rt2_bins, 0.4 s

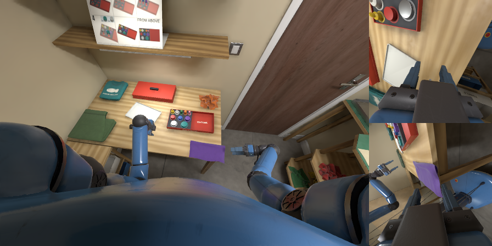R 402 -290 55, 0 88 -47, 0 -47 -88, 55. L 454 287 118, 26 0 -97, -97 0 -26, 51. Base. Camera 98 9 889, 50 7 -86, 14 -99 0

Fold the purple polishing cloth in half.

0 128 128 116 128 128 128 106 128 128 116 128 128 128 117 128 128 128
